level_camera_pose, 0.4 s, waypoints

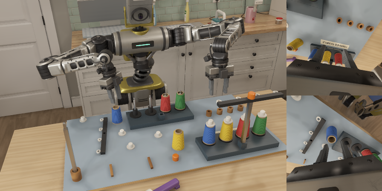R -158 630 1079, 15 98 -9, 56 0 83, 38. L 311 578 1022, 3 99 -10, 98 0 22, 56. Base. Camera 1652, -2 50 87, 100 4 0
R461658520515598491556500583038 L578645505503599490598500522056 B500500500

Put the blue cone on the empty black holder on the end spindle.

R458658519513599492554500584038
